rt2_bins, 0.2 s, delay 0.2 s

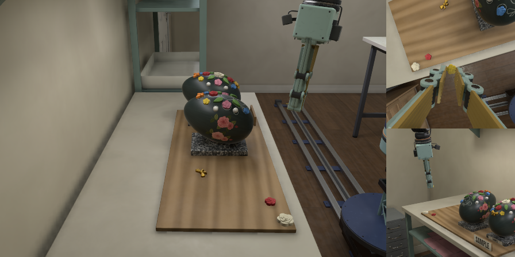R 720 540 1116, 14 11 -98, -42 -89 -16, 20. Base. Camera 966 1412 1446, 3 -90 -43, -100 -3 -1

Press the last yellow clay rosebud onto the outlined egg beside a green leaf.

0 131 90 137 148 110 114 234 128 128 128
